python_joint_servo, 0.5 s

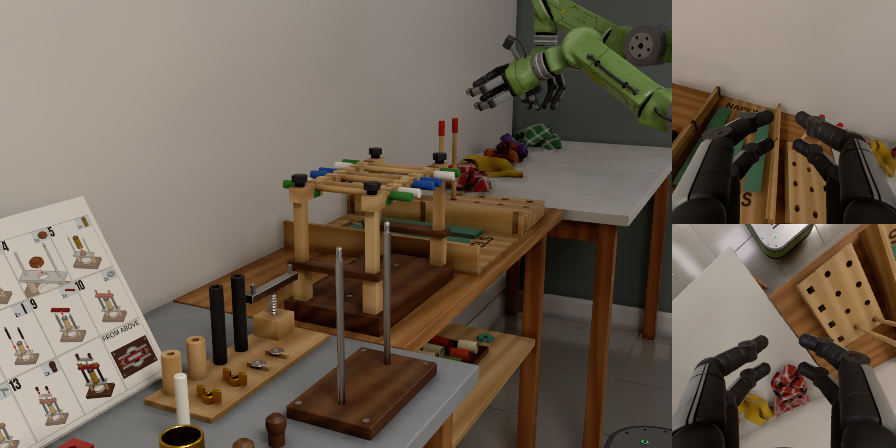R joints 21 -6 81 39 120 151 42, 503 -348 1038, 1 3 -100, 56 83 4, 33, tips 18 -25 146, 18 25 147, -18 24 146, -18 -25 147. L joints -29 -41 57 102 139 65 -65, 535 41 1103, 90 -13 -41, 1 -95 32, 23, tips 18 19 147, 18 -19 147, -18 -19 147, -18 19 147. Torso joints 788. Base. Camera -85 1771 1301, 48 -84 -26, -87 -49 -2
right.servo_j([0.363, -0.108, 1.419, 0.677, 2.094, 2.628, 0.734])
right.gripper.move(0.033)
right.move_thumb(0.018, -0.025, 0.146)
right.move_index(0.018, 0.025, 0.147)
right.move_middle(-0.018, 0.024, 0.146)
right.move_ring(-0.018, -0.025, 0.147)
left.servo_j([-0.499, -0.707, 0.990, 1.774, 2.433, 1.136, -1.135])
left.gripper.move(0.023)
left.move_thumb(0.018, 0.019, 0.147)
left.move_index(0.018, -0.019, 0.147)
left.move_middle(-0.018, -0.019, 0.147)
left.move_ring(-0.018, 0.019, 0.147)
torso.move(0.788)
base.move(0.000, 0.000, 0.000)

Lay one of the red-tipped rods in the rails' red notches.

right.servo_j([0.363, -0.109, 1.419, 0.678, 2.095, 2.627, 0.734])
right.move_middle(-0.018, 0.023, 0.147)
right.move_ring(-0.018, -0.024, 0.147)
left.servo_j([-0.692, -0.428, 0.547, 1.575, 1.884, 0.588, -0.427])
left.move_thumb(0.018, 0.019, 0.146)
left.move_ring(-0.018, 0.020, 0.147)
